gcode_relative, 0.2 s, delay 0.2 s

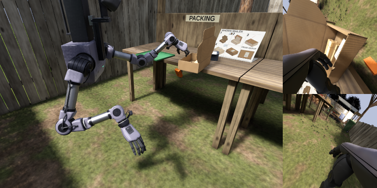R 361 -409 649, 7 0 -100, 74 -67 5, 96, tips 15 -12 123, 26 105 124, 5 106 125, -16 106 122, -40 102 103. L 745 422 954, 33 58 -75, -82 57 7, 56, tips 15 -3 125, 23 -75 125, 5 -74 124, -11 -40 63, -27 -38 57. Base. Camera 447 -1046 1332, -6 88 -48, 100 6 -3

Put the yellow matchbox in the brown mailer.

T2 G91 G1 X-25.8 Y26.5 Z-4.5 A-6.7 B0.7 C8.5 S59.9
